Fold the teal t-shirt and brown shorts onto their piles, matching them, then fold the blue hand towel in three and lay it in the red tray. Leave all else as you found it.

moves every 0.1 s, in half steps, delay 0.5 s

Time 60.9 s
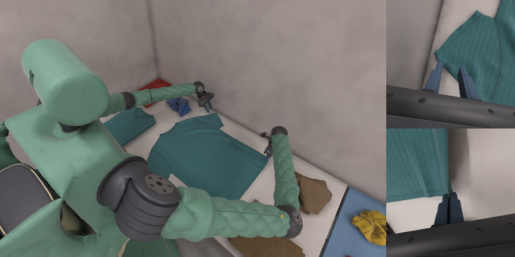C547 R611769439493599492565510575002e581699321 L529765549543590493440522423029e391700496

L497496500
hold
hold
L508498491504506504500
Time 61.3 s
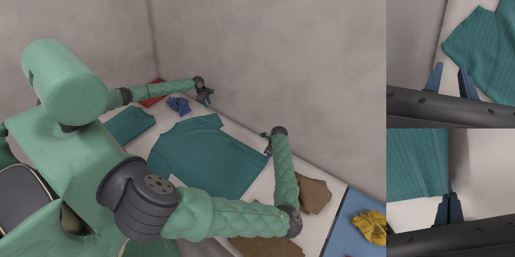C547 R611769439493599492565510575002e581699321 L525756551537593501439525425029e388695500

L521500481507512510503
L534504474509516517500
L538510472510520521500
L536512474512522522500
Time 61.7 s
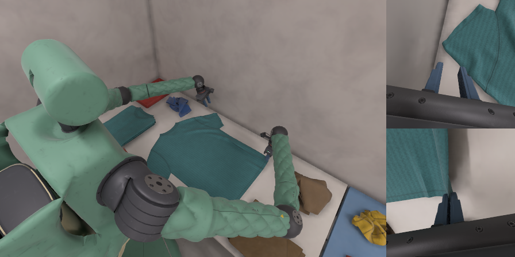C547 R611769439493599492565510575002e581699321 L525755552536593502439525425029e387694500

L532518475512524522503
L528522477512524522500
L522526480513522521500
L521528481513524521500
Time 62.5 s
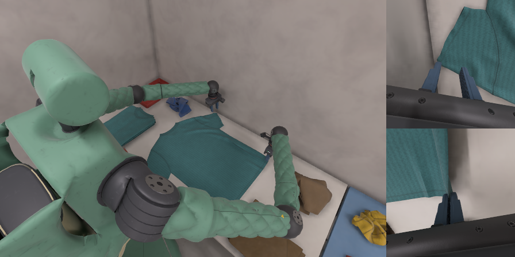C547 R611769439493599492565510575002e581699321 L537761543512599509416515448035e408690499

L503550494506510508500
L501542496
L499528496
L497514497
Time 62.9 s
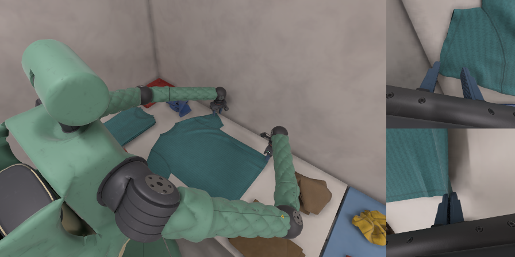C547 R611769439493599492565510575002e581699321 L541769540498599517407504465039e421689495

L496504499
hold
hold
L493504499499500501493
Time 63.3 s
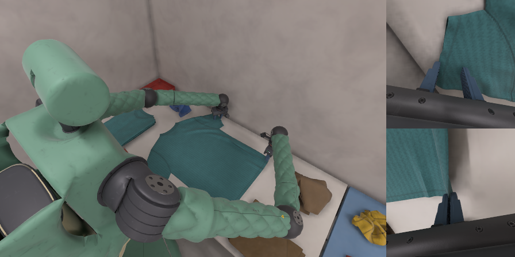C547 R611769439493599492565510575002e581699321 L543779539494598520404500471039e428690492

L491504497499500501490
L489504497500500500490
L489504497500500500490
L487504496
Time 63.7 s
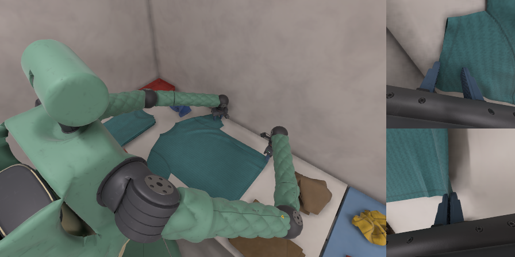C547 R611769439493599492565510575002e581699321 L543780539494598521404501471039e428691491

L489504497499498499493
L489504497
L487504496500500500493
L486504495500500500494
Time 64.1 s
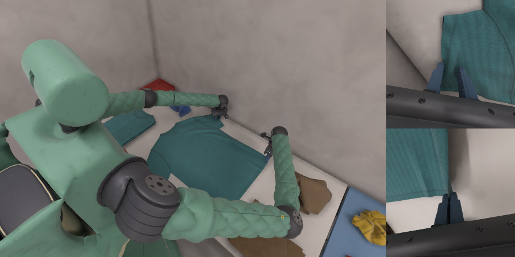C547 R611769439493599492565510575002e581699321 L542780539494598520404500471020e428691491

L486504495500500500495
hold
hold
hold
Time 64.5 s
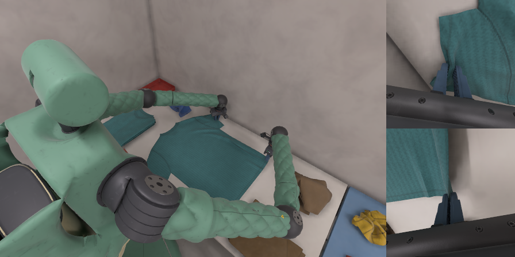C547 R611769439493599492565510575002e581699321 L540780538494598520404501470005e426692492

hold
hold
hold
R497494500501500499500 L491486497503496503500
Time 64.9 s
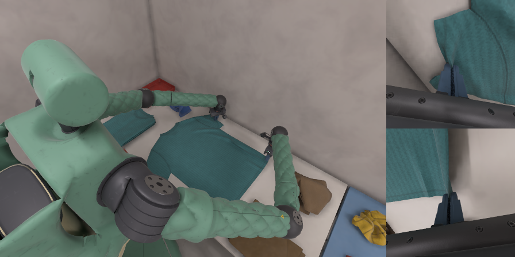C547 R611769439493599492565510575002e581699321 L539780538495598520404501471003e423692493

R497492500504500496500 L489466495506490503500
R496490499507500493500 L487442487511486503500
R493488496508500491500e501498496 L483426480514482503500
R491486494511500491500e501498490 L477426475514478505500
R491486494513500490500 L473430471514478505500
R490488493514500488500 L468434464514478503500
R487486493515500487500 L463442461513478501500e487490510
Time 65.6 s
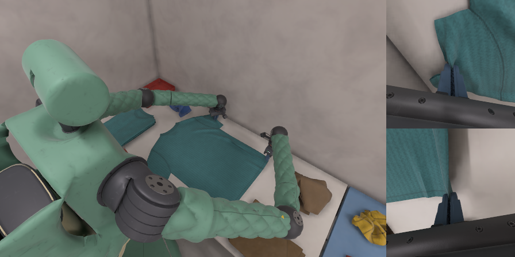C547 R611769439494600494565509575002e581699320 L538777537493597522405500467003e422691494

R486488489517500486500 L461450457513480501500
R483490486517500486500 L457456453513480501500
R483492483518500484500 L452470448515480495500
R480494481520500483500 L452480448520480488500
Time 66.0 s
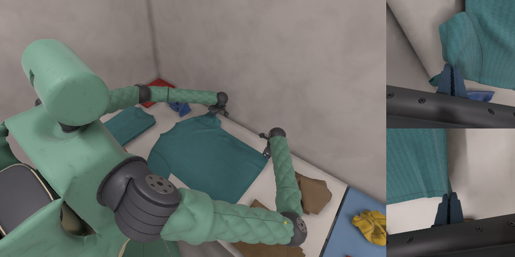C547 R610766438501600501565498576003e582699313 L534762532486594531411502454003e417687498

R478494479521500481500 L452486448520480486500
R477494478522500483500 L451490447520482483500
R478498476521500484500 L452494448519484480500
R478498479518500484500 L457500453518486478500
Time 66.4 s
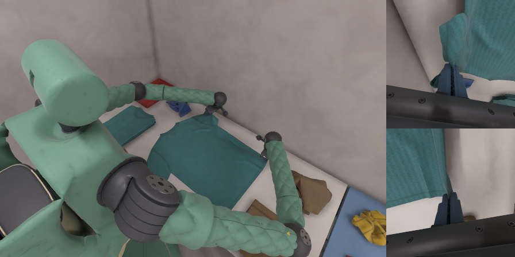C547 R607765436512598513564482575003e582700303 L526751523480590538419507441003e410686501

R480500481518500484500 L460506455517488477500e465522494
R480504481518500484500 L458514457518488476500e462524491
R480508481518500484500 L461520457517490474500e462530485
R480510481518500484500 L463526458517490474500e462534482
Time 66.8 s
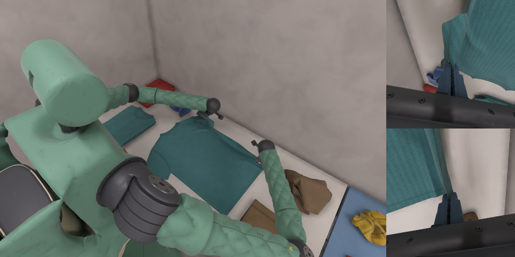C547 R603764432525593528561462570003e581701290 L516748511484586549430525433003e399690501

R480510481517500486500 L464528460517490474500e464534482
R481512482518500484500 L464534462515490473500e464534479
R481514482518500484500 L465542464514492471500
R481518482518500484500 L468548464512494470500
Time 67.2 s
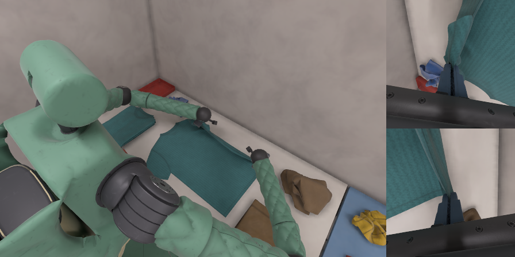C547 R599765427535584541555446564003e578702279 L507749501493580559443546432003e388695500

R481520482518500484500 L468554467511494472500
R483520483517500486500 L471554469511494474500
R486516486511500488500 L477546478510496479500
R491510492507500493500 L486530486507498487500
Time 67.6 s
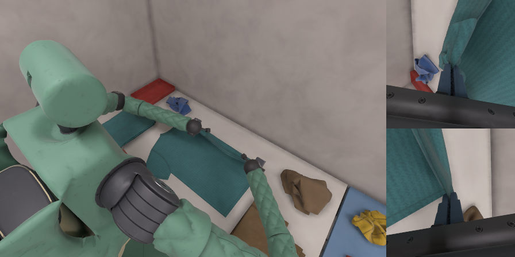C547 R595767423544574551548433556003e573705270 L499756492504573568459564434003e378702496

R496504496504502496500 L493516493503498494500
hold
R497496500501500499500
hold
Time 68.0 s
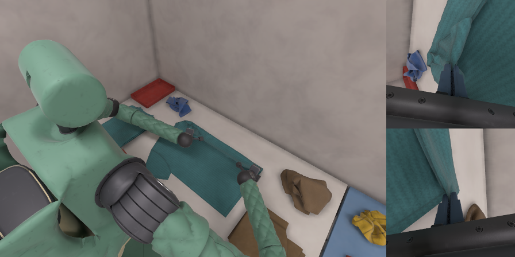C547 R591772419551561560540421546003e566711263 L493767485515565575477576439003e369710490

R497496500
hold
L497498500
hold
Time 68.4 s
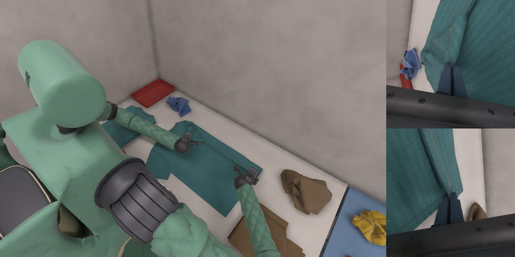C547 R590774418554558561538418543003e563713261 L491772483517562577482579441003e367713488

R499498501 L499500501
hold
L497498500
Le507496504
hold
R497496500
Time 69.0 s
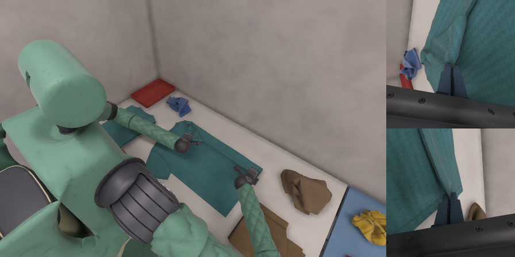C547 R590774418554557562538418543003e563713261 L491772483517562577482579441003e367713488

hold
hold
hold
L494498497503500497500
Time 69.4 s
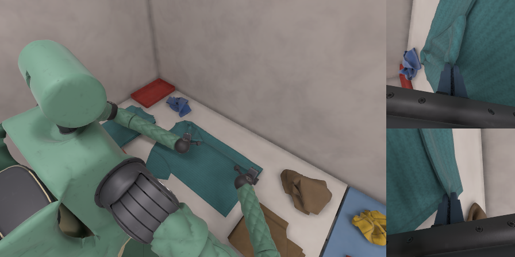C547 R591774418554557562538418543003e563713261 L491772483517562577482579441003e367712488

L490496493504502496500
R496494499 L487494487506504497500
L484494485508504497500
L481494485510502496500
R499496499 L483494486507502496500
L487494490506502497500
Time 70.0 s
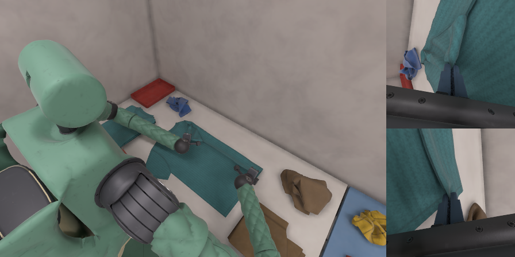C547 R590774418554557562538418543003e563713261 L491772483518561577483579442003e367712488

R496496499 L490496493506502497500
hold
L496498499
hold
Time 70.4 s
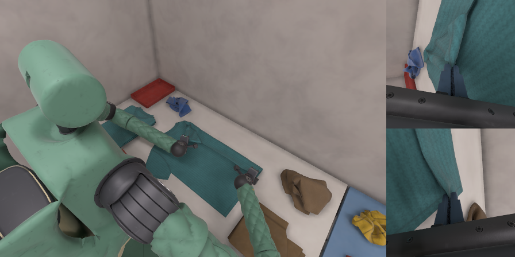C547 R590774418554557562538418543003e563713261 L488771480521556580484583447003e365713488

hold
R499496499
hold
R497496500500500500512 L499498499500500500514
